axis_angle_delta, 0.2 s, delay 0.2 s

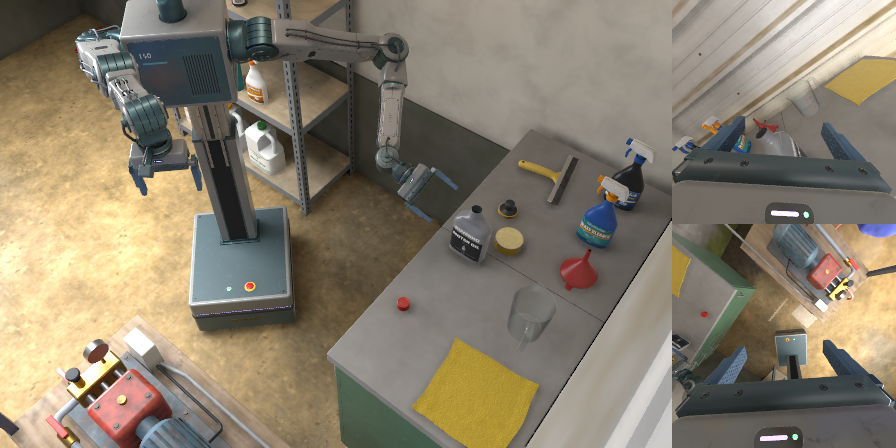R 721 50 1524, 0 0 -100, 0 -100 0, 110. L 518 729 1129, 71 67 -20, 44 -65 -62, 110. Camera 1651 363 2540, -61 3 -79, 9 100 -3

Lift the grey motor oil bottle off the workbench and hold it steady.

right position: 0.0 0.0 0.0
left position: -3.2 1.4 -2.7; rotation: -0.84 -0.49 0.23 17.3
